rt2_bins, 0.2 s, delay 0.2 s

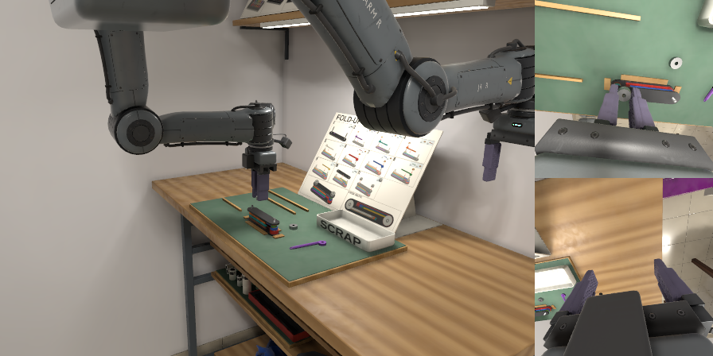R 636 -194 224, 0 0 -100, 0 -100 0, 94. L 386 334 89, -1 0 -100, -6 -100 0, 21. Base. Camera -161 -628 452, 49 83 -28, 86 -51 0

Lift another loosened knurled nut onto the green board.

0 128 128 128 128 128 128 0 135 122 125 128 129 54 209 128 128 128
